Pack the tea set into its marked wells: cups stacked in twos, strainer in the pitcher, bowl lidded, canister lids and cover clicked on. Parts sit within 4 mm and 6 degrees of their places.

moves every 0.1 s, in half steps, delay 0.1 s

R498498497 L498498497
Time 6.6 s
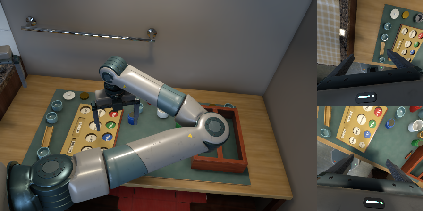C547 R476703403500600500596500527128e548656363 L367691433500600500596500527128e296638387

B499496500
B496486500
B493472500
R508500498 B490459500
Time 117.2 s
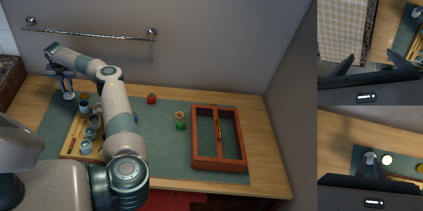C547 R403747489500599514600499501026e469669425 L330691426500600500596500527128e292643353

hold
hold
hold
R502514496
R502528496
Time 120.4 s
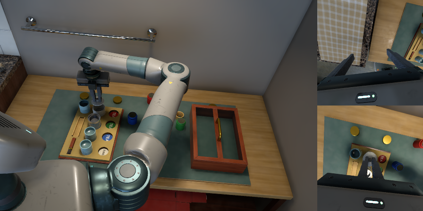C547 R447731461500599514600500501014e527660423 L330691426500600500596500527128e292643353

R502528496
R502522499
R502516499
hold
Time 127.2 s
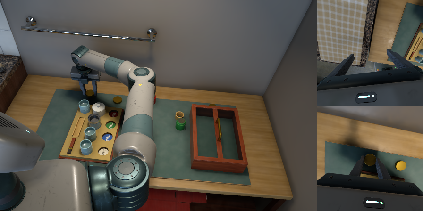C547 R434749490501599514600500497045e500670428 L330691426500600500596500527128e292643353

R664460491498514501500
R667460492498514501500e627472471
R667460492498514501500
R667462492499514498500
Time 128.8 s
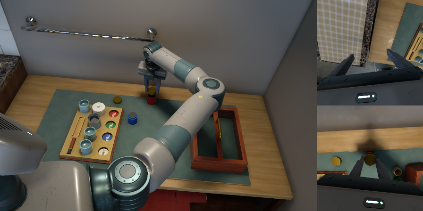C547 R510737487504599513597500475045e556662408 L330691427500600500596500527128e292644353

hold
hold
hold
hold
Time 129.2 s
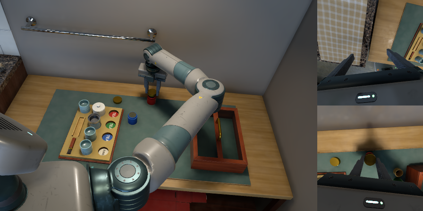C547 R510740487504599513597500475045e556663408 L331691427500600500596500527128e292644353

hold
hold
hold
R496496498
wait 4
R499506498
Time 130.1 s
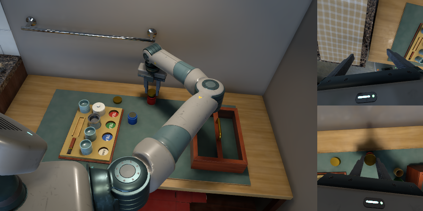C547 R509739487504599513597499475045e556663408 L330691426500600500596500527128e292644353

R498514497
R498520497
R499522498
R499520498
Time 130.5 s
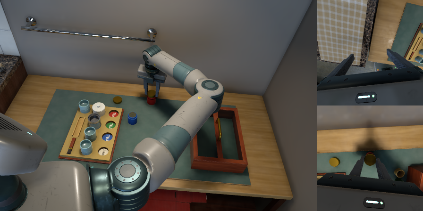C547 R509742487504599513597499475045e555664408 L330691426500600500596500527128e292644353

R501516497
hold
R501504497
hold
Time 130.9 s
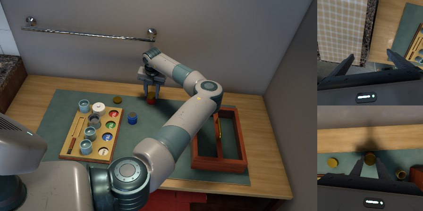C547 R509745487504599513597499475045e555666408 L330691427500600500596500527128e292644353

hold
R499498498500500500510
hold
hold
hold
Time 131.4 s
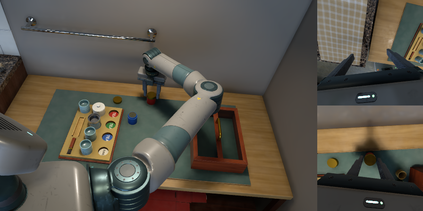C547 R509745487504599513597500475055e555666408 L330691427500600500596500527128e292644353

R499490498
R499476498
R500468500
R502468508
R504478511500500500465
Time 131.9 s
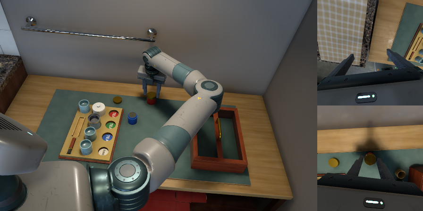C547 R509742487504599513597500475055e555665408 L330691427500600500596500527128e292644353

R504490514
R503504512
R501516506
R501526502
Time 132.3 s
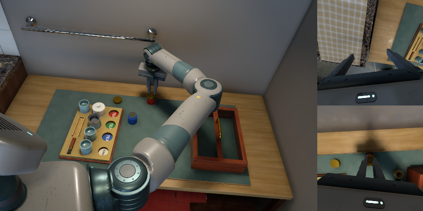C547 R510741489504599513597500475020e554664409 L330691426500600500596500527128e292644353

R499534498
R501534497
hold
hold
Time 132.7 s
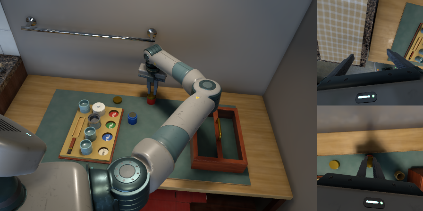C547 R510742490503599514597500475020e553665410 L330691426500600500596500527128e292643353

hold
hold
R502532496500500500500
hold
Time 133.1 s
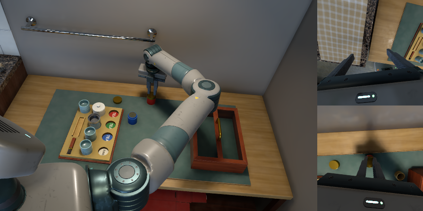C547 R510743490504599513597500475020e553666410 L330691426500600500596500527128e292644353

hold
R502514496
R502498496
R501492497
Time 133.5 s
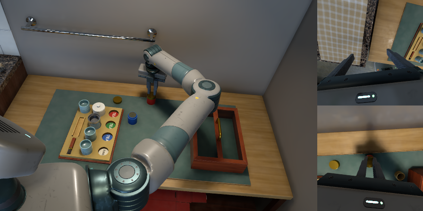C547 R510742490504599514597500475020e553666410 L330691426500600500596500527128e292644353

R501486497500500500538
R501484497
R500486496
R496496486
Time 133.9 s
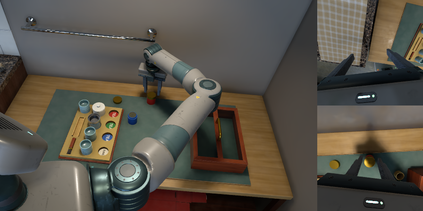C547 R510741490504599513597500475058e554665410 L330691427500600500596500527128e292644353

R494510478
R496522477
R498528485
R499522491
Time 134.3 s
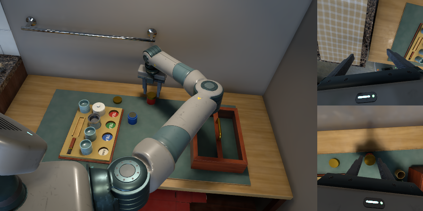C547 R509743488504599514597500475058e555665409 L330691426500600500596500527128e292643353

R500512496500500500460
R499502498500500500460
R499498498500500500460
R499498498500500500490
